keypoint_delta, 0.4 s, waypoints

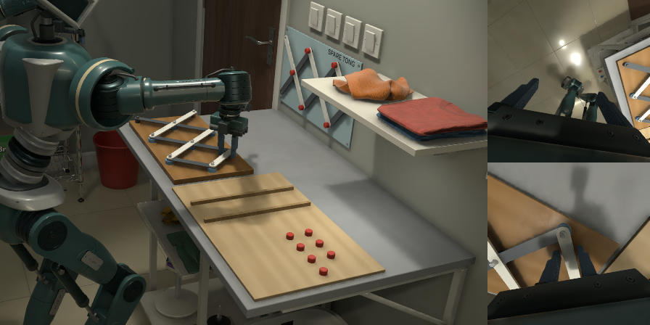R 4 819 1844, 0 100 0, 90 0 -43, 32. L -561 609 2118, 0 100 0, 96 0 -27, 110. Base. Camera 862, 3 42 91, 100 -7 0

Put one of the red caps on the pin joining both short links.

R506471484497499505502499495 L500500500
